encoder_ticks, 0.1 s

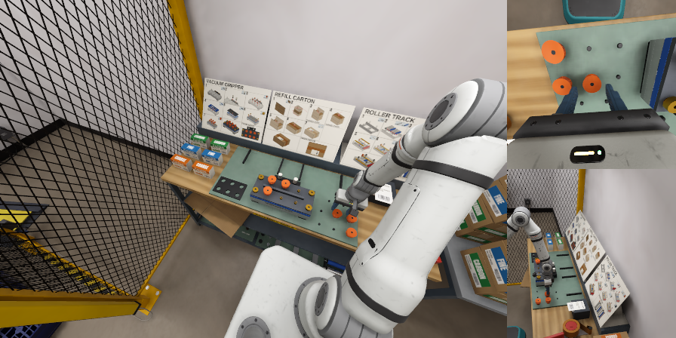R joints 3 35 128 1 17 -9, 463 -18 858, 0 1 -100, -10 100 1, 53. Torso joints 549. Base. Camera -8 184 1574, 55 28 -79, 46 -89 0
2079,2447,3505,2060,2243,1941,53,549,0,0,2048

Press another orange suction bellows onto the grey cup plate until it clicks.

2078,2456,3504,2044,2232,1957,53,549,0,0,2048
